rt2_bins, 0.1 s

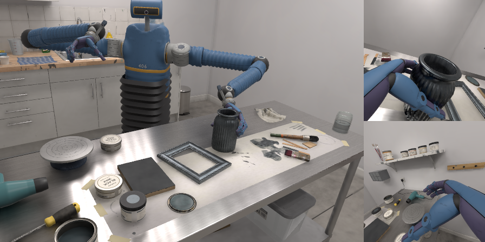R 735 -37 361, 61 56 -55, 73 -67 14, 116, tips 15 -27 139, 23 111 142, 6 111 142, -11 111 137. L 719 612 101, 80 -32 -50, -38 -93 -1, 110, tips 14 20 141, 23 -104 142, 6 -106 142, -10 -104 138. Camera 1889 616 647, -90 -16 -42, -20 98 6

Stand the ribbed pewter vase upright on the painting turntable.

0 128 128 128 128 128 128 0 128 128 128 128 128 128 128 128 128 128 128 128 129 127 134 128 128 128 44 128 128 128 128 128 128 128 128 128 128 128 128
